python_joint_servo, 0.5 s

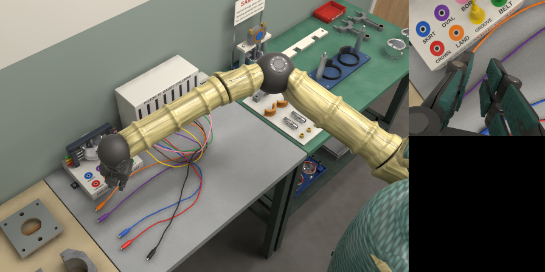R joints 109 1 75 77 -87 -84 -43, 814 217 102, 30 -14 -94, -86 -47 -20, 20. Torso joints 471. Camera 131 654 1174, 41 -52 -75, -78 -63 0
arm.servo_j([1.905, 0.013, 1.314, 1.340, -1.517, -1.462, -0.750])
arm.gripper.move(0.020)
torso.move(0.471)

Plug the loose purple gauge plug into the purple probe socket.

arm.servo_j([1.797, -0.037, 1.381, 1.150, -1.280, -1.477, -0.282])
torso.move(0.470)
